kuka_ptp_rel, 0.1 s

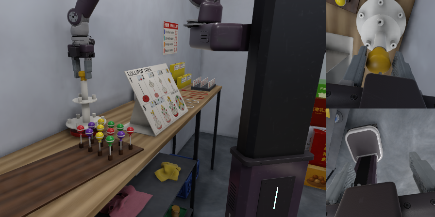R joints 13 25 12 132 0 11 -13, 330 -248 323, 0 0 -100, 0 -100 0, 94. L joints 64 48 27 67 0 38 79, 265 613 246, 0 -1 -100, 59 81 -1, 46. Torso joints 981. Base. Camera -768 512 401, 93 -22 -28, -22 -98 3

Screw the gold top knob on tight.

L: PTP_REL {A1 0.01, A2 0.06, A3 0.00, A4 -0.02, A5 0.12, A6 -0.01, A7 8.41}
